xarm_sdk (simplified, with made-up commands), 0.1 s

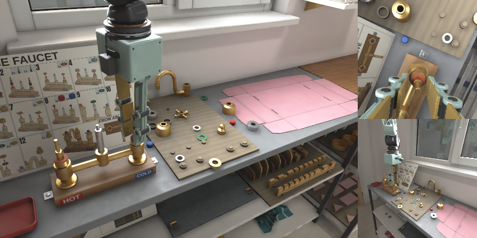R 614 444 906, 0 0 -100, -97 -26 0, 35. Camera 109 617 1303, 71 -42 -56, -48 -87 5
arm.set_servo_cartesian([613.7, 443.8, 906.2, 180.0, 0.0, -74.9])
arm.set_gripper_position(168)

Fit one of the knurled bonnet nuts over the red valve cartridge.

arm.set_servo_cartesian([613.8, 443.9, 927.7, 180.0, 0.0, -74.9])
